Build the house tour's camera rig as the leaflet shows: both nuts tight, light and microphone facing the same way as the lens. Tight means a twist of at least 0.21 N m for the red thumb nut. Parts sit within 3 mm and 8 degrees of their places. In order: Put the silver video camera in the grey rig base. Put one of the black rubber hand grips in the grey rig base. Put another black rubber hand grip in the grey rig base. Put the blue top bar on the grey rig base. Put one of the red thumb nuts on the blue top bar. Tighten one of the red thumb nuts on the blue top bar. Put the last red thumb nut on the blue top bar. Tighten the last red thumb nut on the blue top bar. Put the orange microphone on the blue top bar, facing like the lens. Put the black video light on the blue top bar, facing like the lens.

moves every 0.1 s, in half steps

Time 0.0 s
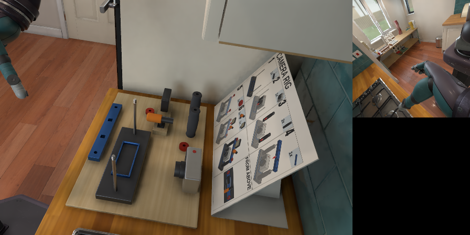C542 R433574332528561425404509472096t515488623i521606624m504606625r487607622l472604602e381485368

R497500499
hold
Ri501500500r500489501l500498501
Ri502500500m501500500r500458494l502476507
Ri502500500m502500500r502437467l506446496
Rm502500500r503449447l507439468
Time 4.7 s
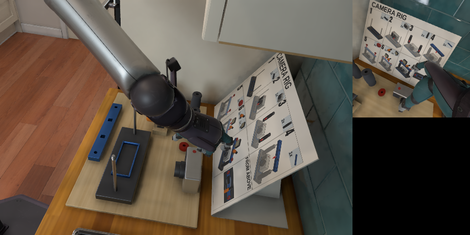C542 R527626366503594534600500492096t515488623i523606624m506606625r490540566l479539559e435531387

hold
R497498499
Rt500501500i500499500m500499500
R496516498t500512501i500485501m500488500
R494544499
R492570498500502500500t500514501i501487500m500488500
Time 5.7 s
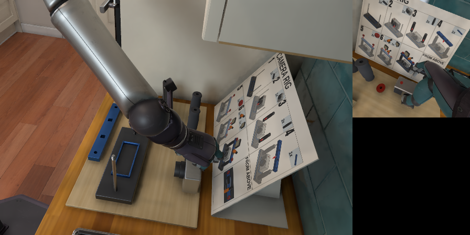C542 R526641366503594534600500491065t515506624i524586625m506587625r490540566l479539559e438538386

R497532502t501517499i499493500m500493499r500500497l500500498
R497516499t500506500i500496500m500496499r500500499l501500500
Rt500497500i500501500m500499500l500500501
R497502499r500500501
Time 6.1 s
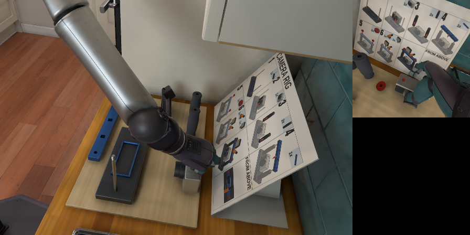C542 R526645367503594534600500491049t515517624i523581625m506582625r490540565l479539559e439541385

Rm500502501r500500501
hold
Rt500499500
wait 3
R494496499
hold
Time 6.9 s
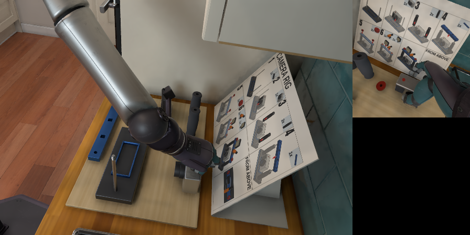C542 R526645367503594534600500491059t515510624i524584625m506584626r490540566l478539560e439541385

hold
hold
R496498498
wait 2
Rt500507500i500493500m500493500
Rt500512500i500488500m500488500
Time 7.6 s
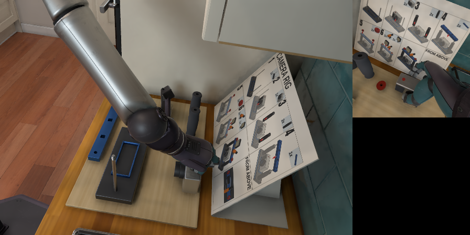C542 R526645367503594534600500491053t515513624i524581625m506581626r490540566l478539560e439541385

Rt500512500i500488500m500488500
Rt500511500i500488500m500487500
Rt500503500i499500500m500499499
Rt501513497i499495499m500493497r500500498l501500498
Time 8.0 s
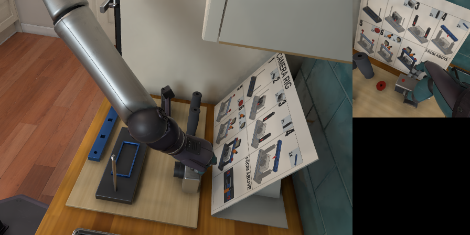C542 R526645367503594534600500491037t515520625i524573626m506573626r490540566l478539560e439541385

Rt503528491i498488496m500487494r500500497
Rt504536486i498481494m499481492l501500497
Rr500500497
Rt504536486i498479494m499479492r500500497l501500497
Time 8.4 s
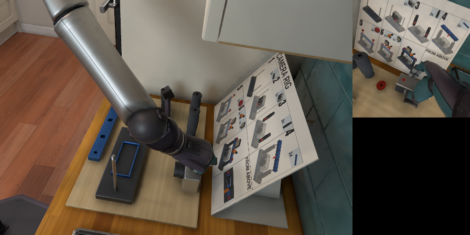C542 R526645367503594534600500491033t515523624i523572625m506572625r490540562l479539557e439541385

Rr500500497
Rr500500497l500500498
Rr500501497l500500498
hold
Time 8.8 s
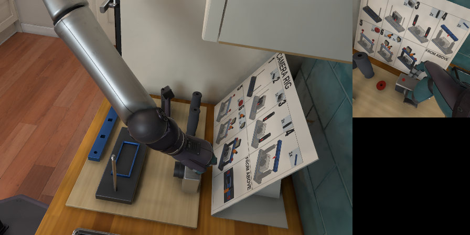C542 R526645367503594534600500491033t515523624i523571625m506571625r490540559l479540554e439541385

Rm499480493r500501498l500501498
R497494499
R497482499
R497468499t503537485r499501499l500501499
R497456499
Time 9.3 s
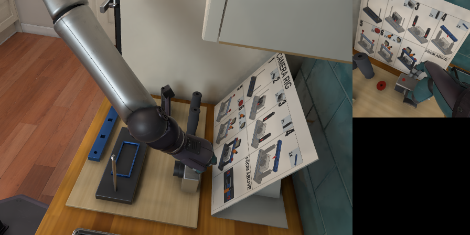C542 R526644367503594534600500491033t515523624i523571625m505571625r490541557l478541552e439540386

R488452501498502501500
R457456508495510506500r500501499l500501499
R419462520490520510500e454434564
R384468529485528513500
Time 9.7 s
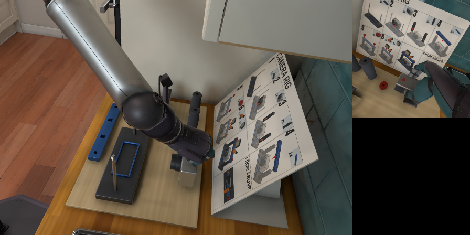C542 R521637368503595532599502487033t515523624i523571625m505571625r490542556l478542551e435533389

R366472535481530515500
R357472533482526513500
R356472527484514509500e416424565
R354468521490494500500e422436552
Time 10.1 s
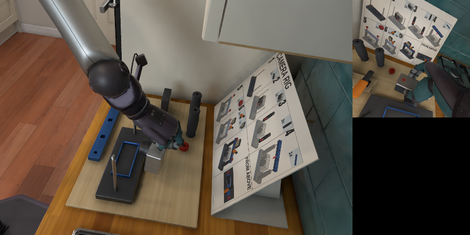C542 R501633373501597523596506473033t515523624i523571625m505571626r490542556l478542551e423520401

R362470515494478492500
R390484510498474490500
R425500504499478491500
R458508500
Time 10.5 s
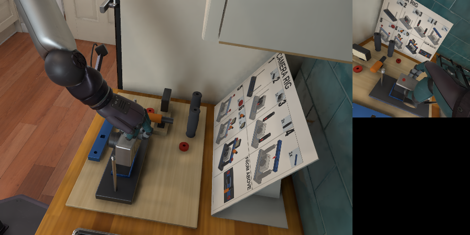C542 R484631375503598521599501483033t515523624i523571625m505571626r490542556l478542551e415514407

R478508500
hold
R493500500500498500500
hold
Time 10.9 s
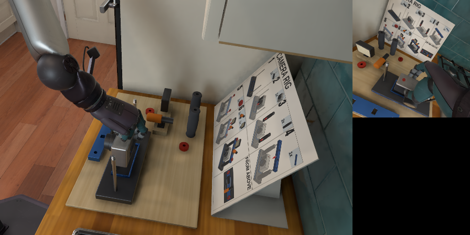C542 R481632375503598521599500486033t515523624i523571625m505571626r490542556l478542551e415515408

hold
hold
R498498497
R499506498496498501500
R500514500493498500500
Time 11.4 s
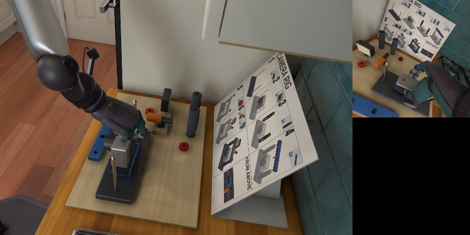C542 R481633375502598520599501487033t515523624i523571625m505571626r490542556l478542551e416515408

R501520502491496501500
R501520502493498500500
R501518502494498499500
R498516501
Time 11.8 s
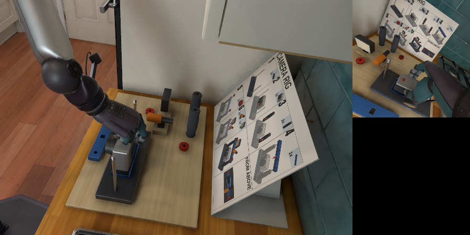C542 R482636375502599517599500488033t515523624i523571625m505571626r490542556l478542551e417519410

R498514501t502537486i499480495r500501500
R497514502
R498510504
R498506504503500501500
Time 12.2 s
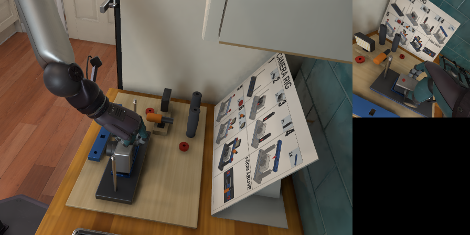C542 R482639376502599516599500488033t514523624i524571625m506572626r490543556l478542551e418521412

R497504499507500500500
R495504493512500499500
R495508489518500497500
R494510487519498496500
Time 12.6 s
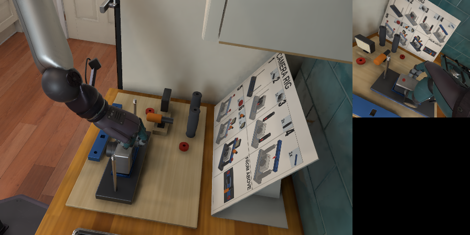C542 R482639375503598521599500488033t514523624i524571625m505572626r490543556l478542551e420522410

R495508489516498499500
R495506493
hold
R495504496500500500500
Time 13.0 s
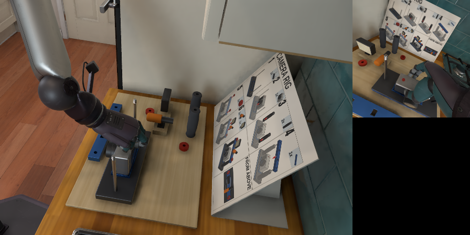C542 R482640375504596528599500488033t515523624i524571625m506571625r490543556l478542551e423523406

hold
R496504498
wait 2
R498502497
R499500496
R499500498
hold
R496500501
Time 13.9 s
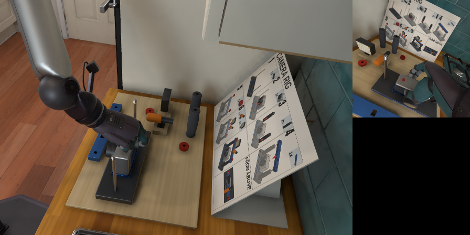C542 R482639375503596528599500488033t515522624i524571625m506571625r490543556l478542551e423523406

hold
R494500499
R493500497
R492500496
R494500495
R495500493
R498500494
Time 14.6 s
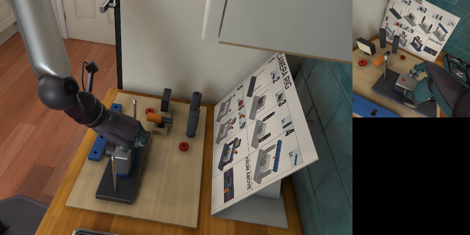C542 R482639375504596528599500488033t515523624i524571625m506571625r490543556l478542551e422522406

R498502494
R498502497
hold
R496502498
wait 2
R497498499497500499500
R498494501496498501500
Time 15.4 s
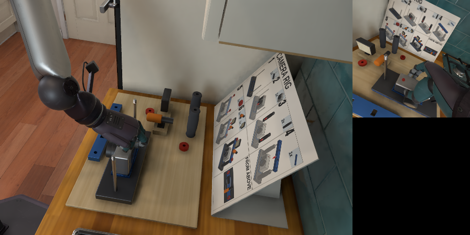C542 R482639375504596528599500488033t515523624i524571625m506571625r490543556l478542551e422522406

R498494504
hold
R498496501503500498500
R498498497508500497500
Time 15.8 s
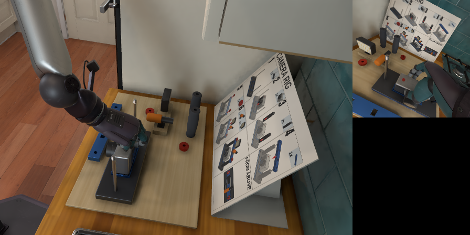C542 R482639375503596526599500489033t515523624i524571625m505571625r490543556l478542551e422522407

R497502492510500498500
R496504488513500498500
hold
hold
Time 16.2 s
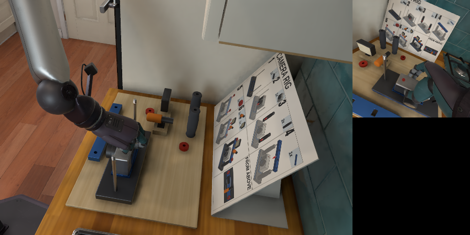C542 R482640374504595532599500488033t515522624i524571625m505571625r490543556l478542551e424523404

R498500497
R498500497502498499500
hold
hold
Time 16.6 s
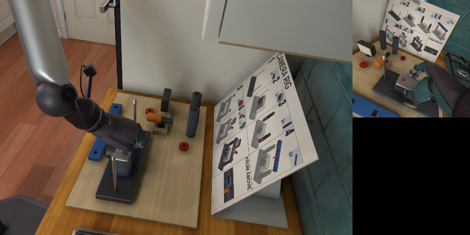C542 R482640374504594533599499488033t515522624i524571625m505571625r490543556l478542551e425523403

hold
R497502499500500500500t501529491i498485496m500485495
Rt500510498i499495499m500495499
Rt500499500i500501500m500501500
Rt500497500i500503500m500503500
Rt500496500i500505500m500505500
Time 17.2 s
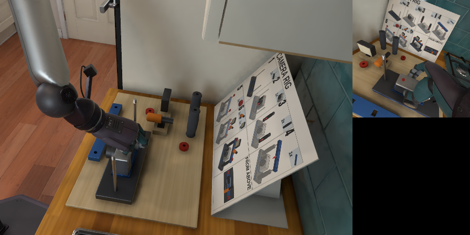C542 R482640374504594533599500489038t516520624i523573625m506573626r490543556l478542551e425524403

Rt499488500i500513500m500513500r500498503l501498502
Rt499488500i500509500m500509500r500498506l500499503
R496498498t499489500i500504500m500505500r500499504l500499504
Rt499494499r500500503l500499503
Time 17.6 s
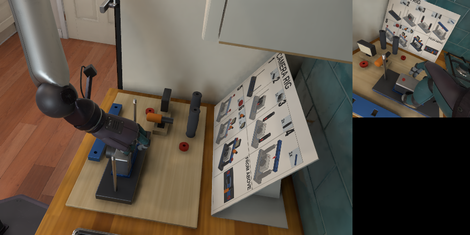C542 R482640374504594533599500489061t515507625i523583626m506583626r490541561l478541554e425524403

Rt499498499r500500502l501498504
hold
Rt500504501r500500502l501499503
Rt500505501r500500502
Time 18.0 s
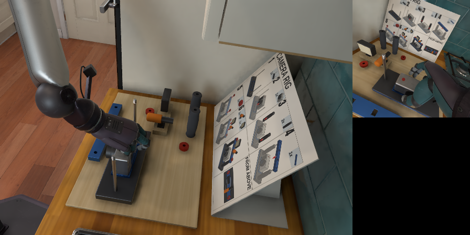C542 R482640374504594533599500489061t515507624i523582626m506583626r490541563l479539558e425524403

Rr500500502
Rt500504500r500500502l500500501
hold
Rr500499501
R499494498t499505500i500495500m501495500
R498472494
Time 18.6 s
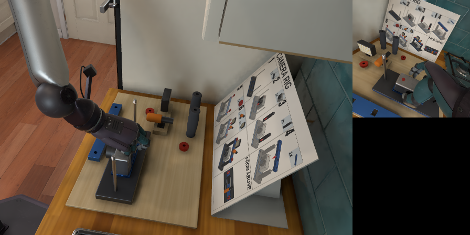C542 R482640374504594533599500489055t516512625i523582626m506583626r490540566l479539559e425524403

R499450491t500501500i500499500m500499500
R508436497506500498500t501510499i500496500m500495499r500500499l500501499
R521440510514502495500t501519496i500491498m499490497r500500497l501500497
R545456530525502490500t500504499i500497499m500496499r500501500l501500500
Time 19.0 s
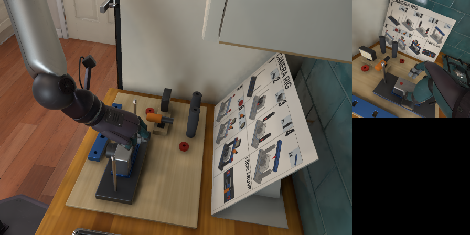C542 R482634374505594534599499489042t515520624i523577626m506577625r490540565l479539559e421518401

R565474548535504488500t499493501i500503500m500503501r500500501l500500501
R579488562543504485500r500500502
R584494566545504484500
R588502563545506484500e544552479
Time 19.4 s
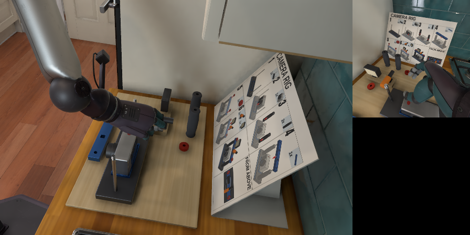C542 R494629383512584553599495486045t515517624i523577625m506577626r490540566l479539559e425520397

R590512557541508486500e546562483
R596530548533518492500
R601544537523526501500
R604560527515534507500
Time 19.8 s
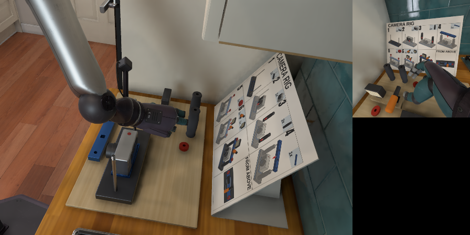C542 R507631391519573566598493480045t515517625i523577625m506577626r490540566l479539559e431529395

R601564520510536510500
R575552514506528508500
R546532507
R518512502499510503500
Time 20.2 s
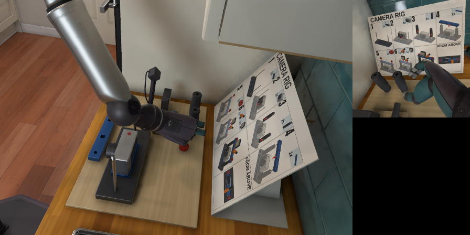C542 R522640394526570566593499465045t515517625i523577625m506577626r490540566l479539559e435538396

hold
R499500498
hold
hold
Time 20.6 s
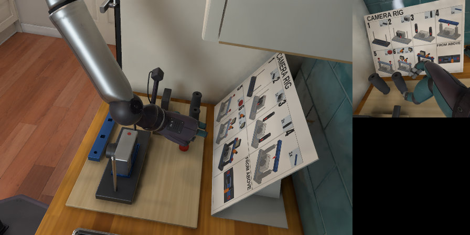C542 R524641394527571565592500462045t515517625i523577625m506577626r490540566l479539559e435538396

hold
R504518517
R511538534502500499500
R516550545
R515548543
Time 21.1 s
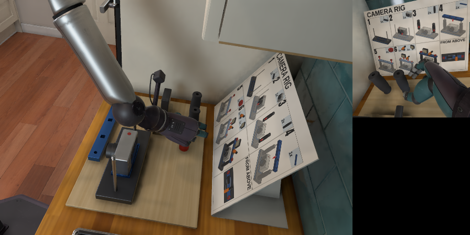C542 R525646398527571565592500462045t515517625i523577625m506577626r490540566l479539559e437542398

R511532529
R505518518
R501508509
hold
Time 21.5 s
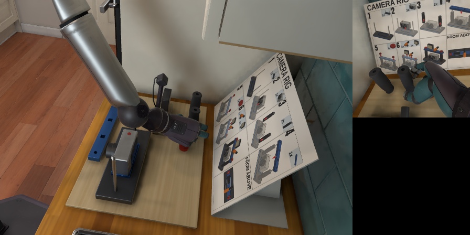C542 R527650402527570566592500462045t515517625i523577625m506577626r490540566l479539559e437547399

hold
R497498499
hold
hold
Rt500513500i500489500m500488500
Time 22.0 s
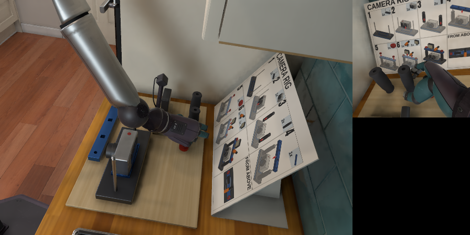C542 R527650402527570566592500462045t515517625i523577625m506577626r490540566l479539559e437547400

hold
Rt500512500i500488500m500487500
Rt500499500i500495500
Rt501507498i500499499m500497498
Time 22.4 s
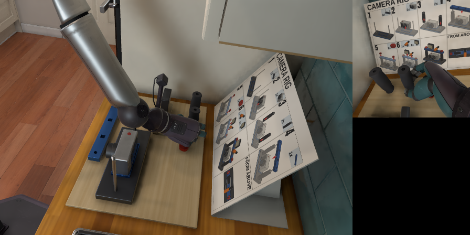C542 R527650402527570566592500462026t514525625i524566626m506566627r490540566l479539559e437547400

Rt502519494i499495498m500493496r500500497l500500498
Rt503530490i499491497m499490495l501500497
Rt503529489i498488496m499487494r500500497
Rt503528490i498486496m499486494r500500497l501501497
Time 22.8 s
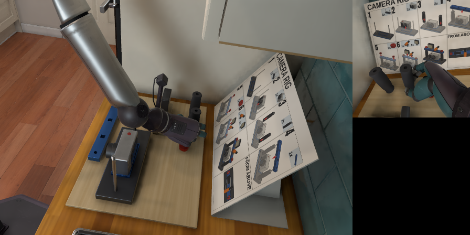C542 R527650402527570566592500462022t515529624i524567625m506566625r490540563l479539557e437547400

Rt503527490r500500497
Rr500500497l500500498
Rr500500497l500500498
hold
Rr500501498l500501498
hold
R497490499
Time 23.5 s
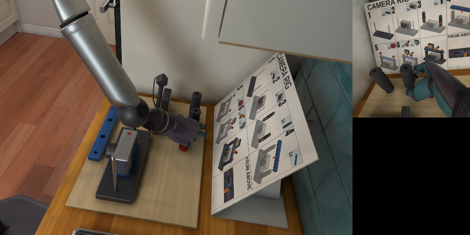C542 R527650402527570566592500462022t515529624i524567625m505566625r491541558l479540552e437547400

R497478499t502527490r499501499l500501499
R497462499
R497450499
R497428499504502502500r500501499
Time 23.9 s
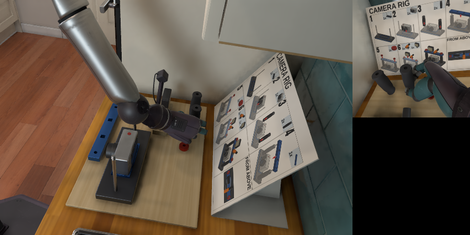C542 R527646402527570566592500462022t514529624i524567625m505566625r490542557l478541551e436543399

R497402502508506509500
R496374505514510513500
R495358506516512516500
R495352506517512515500e447388459
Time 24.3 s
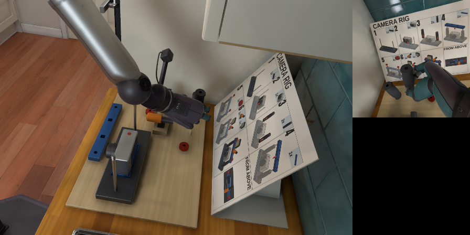C542 R527630403526568568591507458022t514529624i524567625m505566625r490542556l478541551e431529396

R495354506517512515500e445396456
R490360507517510515500e444408461
R487370506517512515500
R482382505515514514500
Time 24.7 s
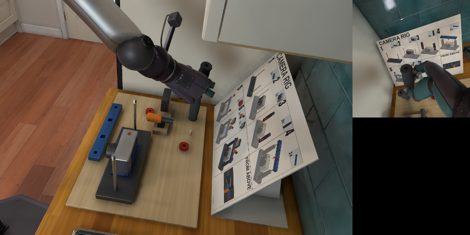C542 R526611405526564572587517454022t514529624i524567625m505566625r490542556l478541551e423514390

R477396506512520511500
R470412506506528508500
R461426507501536504500
R456440506496544501500
